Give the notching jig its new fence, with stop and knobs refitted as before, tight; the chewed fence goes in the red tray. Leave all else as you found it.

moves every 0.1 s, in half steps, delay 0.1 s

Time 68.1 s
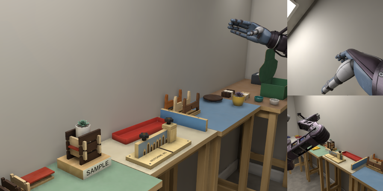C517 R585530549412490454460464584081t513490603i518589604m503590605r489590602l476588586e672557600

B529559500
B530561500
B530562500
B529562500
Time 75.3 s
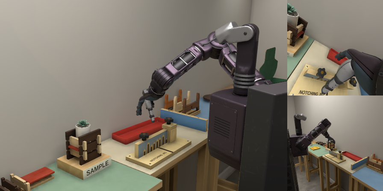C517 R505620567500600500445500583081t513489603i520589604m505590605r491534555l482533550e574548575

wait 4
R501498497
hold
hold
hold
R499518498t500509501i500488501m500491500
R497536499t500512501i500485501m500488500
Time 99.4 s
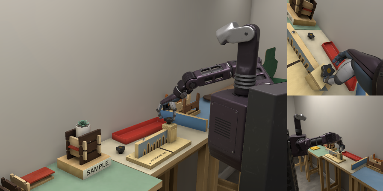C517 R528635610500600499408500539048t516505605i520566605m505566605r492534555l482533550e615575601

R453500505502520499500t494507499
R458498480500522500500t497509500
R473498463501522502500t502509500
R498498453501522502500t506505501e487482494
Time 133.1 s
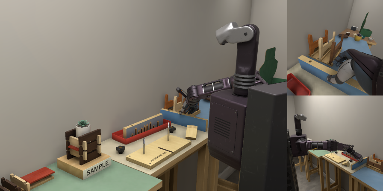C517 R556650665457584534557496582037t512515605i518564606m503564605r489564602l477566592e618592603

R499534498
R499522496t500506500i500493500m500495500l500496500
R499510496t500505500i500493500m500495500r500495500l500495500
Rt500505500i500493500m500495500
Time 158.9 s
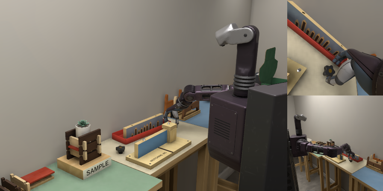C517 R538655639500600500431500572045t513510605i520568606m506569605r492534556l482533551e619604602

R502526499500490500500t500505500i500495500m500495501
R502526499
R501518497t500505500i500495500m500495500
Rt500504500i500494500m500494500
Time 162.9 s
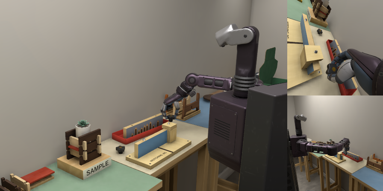C517 R535638621500600500400500497027t513518604i520558605m505558605r492536547l482535543e620599603

R493472464500458500500
R493472464499460498500
R493472464500460500500
R493472464500458500500e475480502
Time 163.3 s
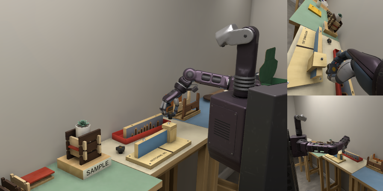C517 R533632614500600500406500466027t513518604i520558605m505558605r492536547l482535543e615598603

R493472464500458500500
R493476464500458500500
R493484464500460500500
R493500468500466500500
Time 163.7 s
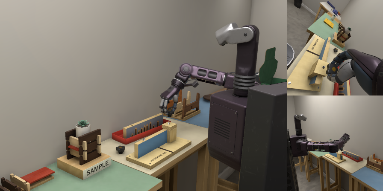C517 R532628608500600500418500443027t513518604i520558605m505558605r492536547l482535543e611596603

R494520477500476500500
R498530487499486498500
R499522496
R499512496
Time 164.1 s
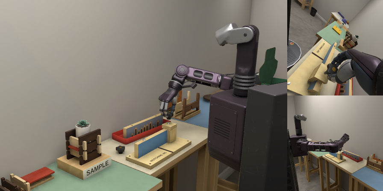C517 R531631604500600499430500429027t513518604i520558605m505558605r492536547l482535543e607598603

hold
hold
R499498498
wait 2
R501502497i498489497m501493498
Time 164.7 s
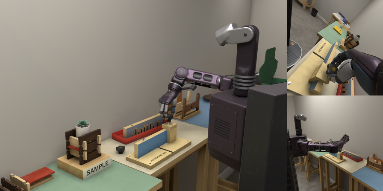C517 R531632603500600499430500429027t513518604i520558605m505558605r492536547l482535543e607599603

R501506497e503496501
R501512497e507492500
R501510497503506501500e508488502
R499508498502542499500e537482502
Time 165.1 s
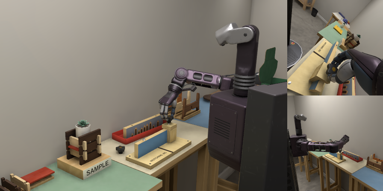C517 R531634603500600500429500429027t513518604i521558605m506558605r492536547l482535543e608597603

R500502500502584499500e562472499
R500500500500608500500
R500500500499612503500
R500500500499612503500
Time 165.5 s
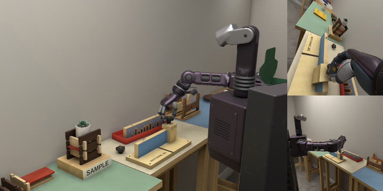C517 R531635604501600500401501485027t512519604i521558605m506558605r492536547l482535543e619591603

R502500499500610500500
R502500499500610500500e484466498
R502500499500608500500t503514497i498491498m500493498
R501500497501576502500t501505499i499496499m500497499
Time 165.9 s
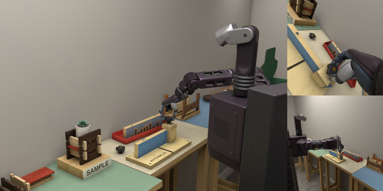C517 R531635604500600499417501555027t511519604i521559606m506558606r492536547l482535543e618585602

R501498497t500499500i500501500m500501500
R499498498t500497500i500503500m500503500
R496498501t500495500i500504500m500505500
R494498502t501493500i499507500m500507500r500499501l500500502
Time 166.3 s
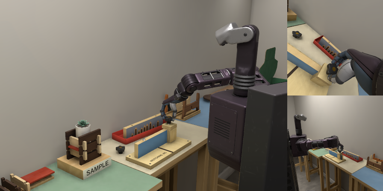C517 R531634604500600500426500567033t511516604i521562606m506562606r492536547l482535543e615585602

R492498503i499505500m500505500r500498505l501498504
R486500497500496500500t501499500r500499504l500499503
R478500493500490500500i500500499r500499503l500499504
R471498488500484500500r500498503l500499503e480494499
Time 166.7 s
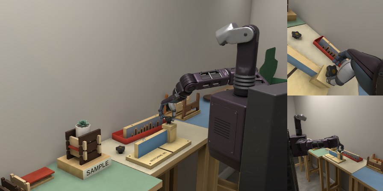C517 R529635604500600500424500565044t510510604i520566605m506567606r492535551l482534547e613585602

R464498490500482500500t503504500i500499500m500499500
R459498503500484500500t503506500r500499502l501500502
R460500519500484500500t503508500
R476500536501484502500t501509500r500501501l500500501
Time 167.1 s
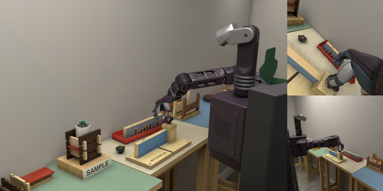C517 R523634604500600499418501557045t514508605i520566605m506566606r492533554l482533549e609584602

R498500544501482502500t499508500
R524500537501484502500t497506500r500501501
R541500521500484500500t496503500
R546502493502484499500t495500500r500500501
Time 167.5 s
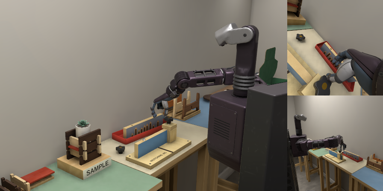C517 R524634611500600500411500546032t516520604i520566605m506566606r492534555l482533550e613586603

R542502472502482499500t495495500
R524502453500482500500t497492500e528498498
R503500443500482500500t501489501e502494499
R476500446500484500500t505491501e477496501
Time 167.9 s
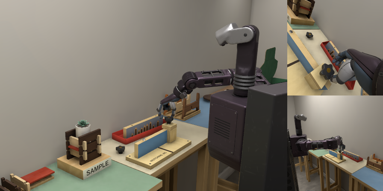C517 R530635605500600500407500536039t505514604i520566605m506566606r492533555l482533550e618586602

R454500461500484500500t508496501e458498502
R447500490498484501500t509500500
R453500512500482500500t507506500
R472500533500484500500t503508500
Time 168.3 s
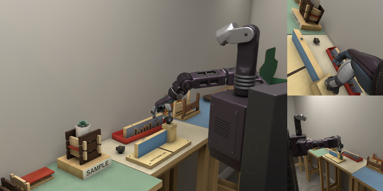C517 R521635602500600500403500525048t516505604i520565605m506566606r492533555l482533550e611586603

R493500543500484500500t499509500
R521500539500484500500t496507500
R541500525500482500500t494503500
R549502501500482500500t492498500
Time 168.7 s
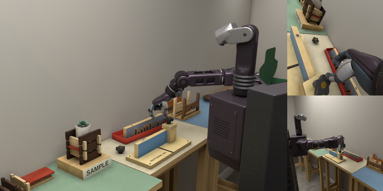C517 R523634609500600500401500514031t517521604i520565605m506566606r492533555l482533550e613588603

R548504478500482500500t494493501
R532502454500484500500t497490501
R510502440500484500500t503488501
R482500445500484500500t506492501
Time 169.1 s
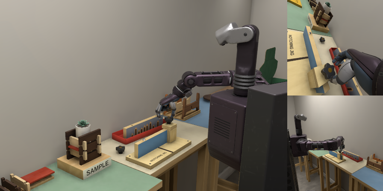C517 R529635603500600500400500503041t505512604i520565605m506566606r492533555l482533550e619589603

R459500457500482500500t508497501e458494502
R451500485500482500500t508502501
R452500508500484500500t505507500
R470500530500484500500t501510500
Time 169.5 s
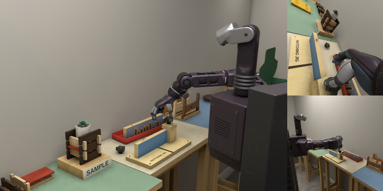C517 R521635599500600500400500491048t518505605i520565605m506566606r492533555l482533550e611589603

R490500543500484500500t497509500
R516502542500482500500t494506500
R537502530500482500500t492501500
R550504507502482499500t492496500
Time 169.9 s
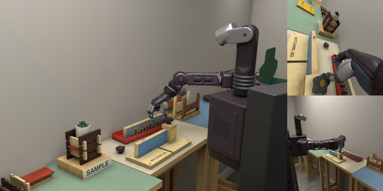C517 R521635605500600500402500481033t517520604i520565605m506566606r492533555l482533550e609591603

R551502483502484499500t495492500
R538502460500484500500t499490501
R518500445500484500500t505491501
R489500445500482500500t507495501
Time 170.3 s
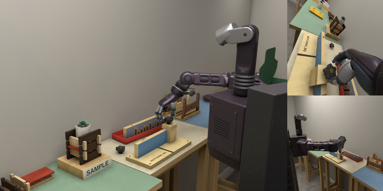C517 R530635601499600500405500469042t505511604i520565605m506566606r492533555l482533550e617593603

R467500455499482498500t509499501e462498501
R454500478499484498500t507504501e450496500
R451500502500484500500t504508500
R465500526500484500500t499511500
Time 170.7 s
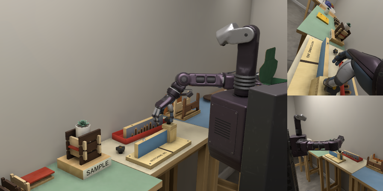C517 R522635596500600500409500458046t519507605i520565605m506566606r492533555l482533550e608593603

R486500543500484500500t495509499
R511502545500488500500
R533504538t492499500
R546502515t494495501
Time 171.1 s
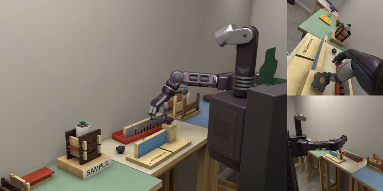C517 R522635604500600500413500451031t514521603i520565605m506566606r492533555l482533550e606595603

R550502493t496492501
R539502476t501491501
R524500472t505492501
Rt508495501
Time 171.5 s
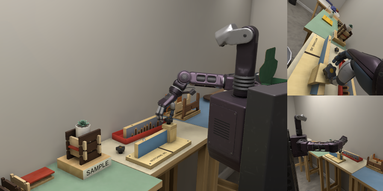C517 R530636602500600500413500451041t506512604i520565605m506566606r492533555l482533550e613595603

R502500489t509498501
Rt509500501
Rt508503501
Rt507505500
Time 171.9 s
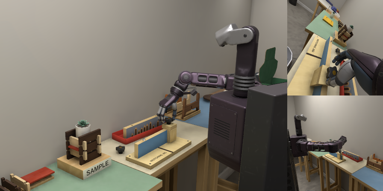C517 R530636601500600500413500451046t512507605i520565605m506566606r492533555l482533550e614595603

Rt505506500
Rt504507500
Rt503507500
Rt502508499
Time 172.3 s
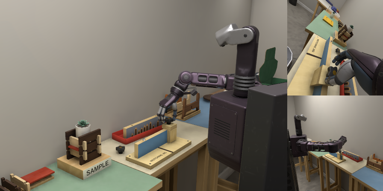C517 R530636601500600500413500451044t515509605i520565605m506566606r492533555l482533550e614595603

Rt502508499
Rt501508499
Rt500509499
hold
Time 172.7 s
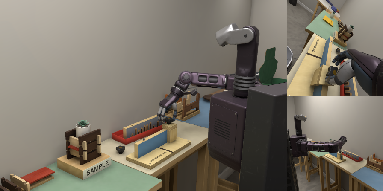C517 R530636601500600500413500451043t515510604i520565605m506566606r492533555l482533550e614595603

Rt499509499
Rt499509499
R497498499t498506500i500499500m500498500
R500498507500504500500t499513498i499494499m500494498r500500499l500500499
R502498513500508500500t500522496i499489498m499489497r500500498l501500498
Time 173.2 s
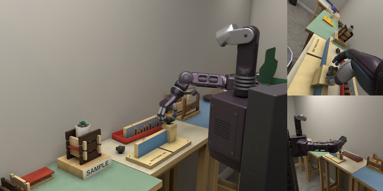C517 R531636602500600500413500451041t515511605i520565605m506565606r492533555l482533550e614595603

R504498509500510500500t501534490i498484497m499485495r500500497
R505498504500510500500t502535487i499485496m499485495l501500498e512492499
R504498502503510501500t500524492i499493498m500488496r500500498l501500498e516490499
R504500502502510499500t499518495i499495499m500489497r500500498
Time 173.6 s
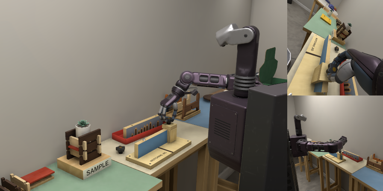C517 R531636603500600499410500456025t515521604i520556604m504561605r492533553l483533548e616594603

Rt498510498i499497500m500491498r500500498l500500498
Rt497505499i500499500m500493499r499500498l500500498
R501500502t498503499i500499500m501494499r499500498l500500498
Rt498509498i500497499m500489497r500501498l500501499
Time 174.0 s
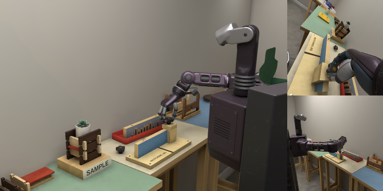C517 R532635603500600500409500459027t514520604i520557605m505563605r492533549l482533545e617594603

Rt500522493i499490497m500482494r500501499
Rt502535484i498483494m499476490
Rt502535483i497483494m499475489r500501499l500501499
R503500501500512500500t502536483i497482494m499474489
R501500502502550499500
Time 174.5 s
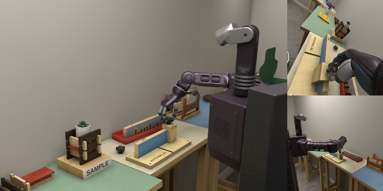C517 R532636603500600500408500462021t515523604i520557605m500555604r492535548l482535544e617594603

R500500500502586499500i498479492m505482492r499501499l500501499
R501500497502604499500
R501500497500608500500
R501500494500610500500
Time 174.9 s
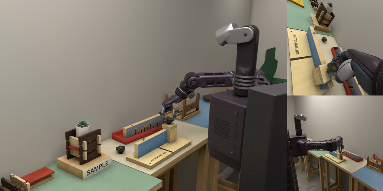C517 R532636604501600500403501523021t511523604i524555604m505557605r491535547l482536543e621588602

R499500496500610500500e458480502
R499500496501590502500e454472500
R501500497501560502500t509535482r500501499e462468497
R501500497500530500500
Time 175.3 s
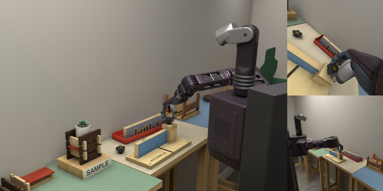C517 R532636603499600500432499574019t507524603i524553604m506558605r491536547l482536543e614584602

R502498499499512498500t513535482i493482492m498479490
hold
hold
Rt513535482i493480491m500479490
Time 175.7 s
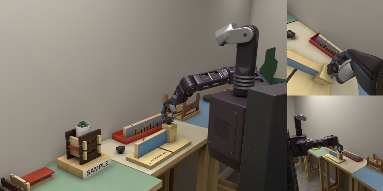C517 R532636603500600500436500577020t508523603i524554604m504558604r491536547l482536543e613583602

Rt512530487i493483493m501483492
R502500499502488499500t505512497i497494498m501493498
R500498500502474499500t499500500i500501500m501501500
R500498500500476500500t499498500i502502500m500503500
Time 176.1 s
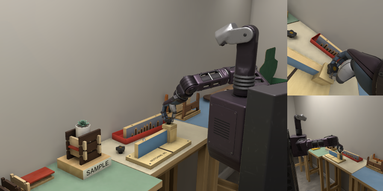C517 R532636603500600500430500571022t510522604i524556605m503558605r491536547l482536543e614583602

Rt498496499i501503500m500505500
R499500498t499484499i500514500m501517500r500500501l500500502
Rt501483500i497517500m501519500r500498505l501498504
Rt503489500m502510500r500499504l501497504
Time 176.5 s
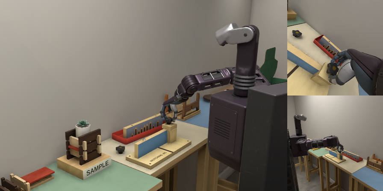C517 R532636603500600500427500568042t509512604i525564605m503569605r491536547l482535544e615583602

R499498498500498500500t503498500i496504500m502499500r500498506l501498504
R499498498500488500500t502502501i497498501m501495501r500499504l500500502
R499500498500480500500r500499504l500500502
R501500497500482500500m500498500r500500502
